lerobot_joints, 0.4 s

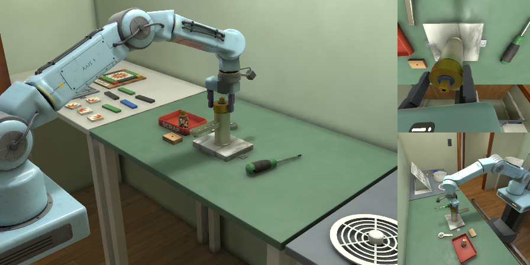R joints -8 63 -19 53 -4 79 138, 746 13 146, 0 0 -100, 21 -98 0, 64. Torso joints 586. Base. Camera -192 -950 680, 59 70 -42, 75 -66 -4
{"j1.pos": -8.3, "j2.pos": 62.7, "j3.pos": -18.5, "j4.pos": 52.7, "j5.pos": -4.4, "j6.pos": 79.3, "j7.pos": 137.6, "grip.pos": 89, "t1.pos": 586.4, "forward.pos": 0.0, "left.pos": 0.0, "turn_left.pos": 0.0}

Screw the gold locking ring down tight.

{"j1.pos": -5.5, "j2.pos": 65.9, "j3.pos": -11.8, "j4.pos": 44.2, "j5.pos": -12.9, "j6.pos": 84.3, "j7.pos": 106.0, "grip.pos": 89, "t1.pos": 586.4, "forward.pos": 0.0, "left.pos": 0.1, "turn_left.pos": 0.0}
